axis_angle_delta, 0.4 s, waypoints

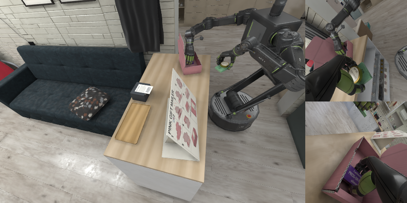R 555 -56 19, 19 1 -98, 1 100 1, 45, tips 15 15 124, 21 75 125, 4 75 125, -12 74 121, -28 71 109. L 369 190 118, 9 4 -100, -34 94 1, 55, tips 16 -10 125, 21 -81 125, 4 -81 126, -13 -80 121, -28 -77 109. Base. Camera 852 985 761, 5 -65 -75, -99 7 -13

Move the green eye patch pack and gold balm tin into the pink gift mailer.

right position: -0.1 -0.1 -0.1; rotation: -0.66 0.75 0.01 0.6; gripper: 5.3; thumb: 0.0 -0.5 0.0; index: 0.0 0.4 0.0; middle: 0.0 0.4 0.0; ring: 0.0 0.5 0.0; little: 0.0 0.5 0.0
left position: 0.0 0.0 0.0; rotation: 0.99 -0.12 -0.06 0.1; gripper: 4.1; thumb: 0.0 -1.0 0.0; index: 0.0 0.5 0.0; middle: 0.0 0.5 -0.1; ring: 0.0 0.1 0.0; little: 0.0 0.0 0.0
base: 0.0 0.0 0.0
